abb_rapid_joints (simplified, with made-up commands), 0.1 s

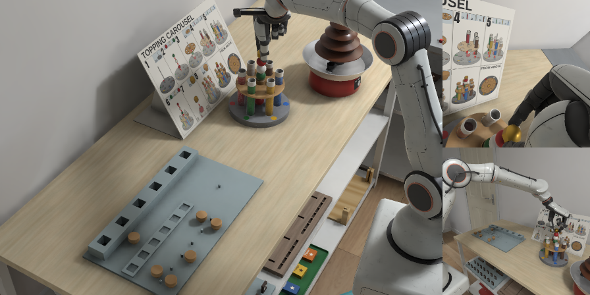R joints 32 25 80 -40 53 31, 642 -421 220, -1 0 -100, 45 -89 0, 10, tips 18 44 177, 24 88 179, 9 63 99, -14 59 88, -31 58 80. Torso joints 420. Base. Camera 114 1178 1290, 29 -70 -66, -92 -39 0
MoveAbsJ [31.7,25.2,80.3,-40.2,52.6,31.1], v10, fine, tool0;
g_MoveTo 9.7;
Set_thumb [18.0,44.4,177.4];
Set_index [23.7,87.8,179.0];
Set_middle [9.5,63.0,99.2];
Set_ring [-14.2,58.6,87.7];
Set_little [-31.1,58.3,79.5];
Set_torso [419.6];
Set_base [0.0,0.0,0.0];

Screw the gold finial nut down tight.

MoveAbsJ [31.7,25.2,80.1,-40.2,52.9,30.9], v10, fine, tool0;
g_MoveTo 0.0;
Set_thumb [21.0,42.4,176.4];
Set_index [21.7,89.8,178.0];
Set_middle [9.4,62.9,99.2];
Set_little [-30.7,58.3,79.7];
Set_base [-0.1,-0.2,0.0];
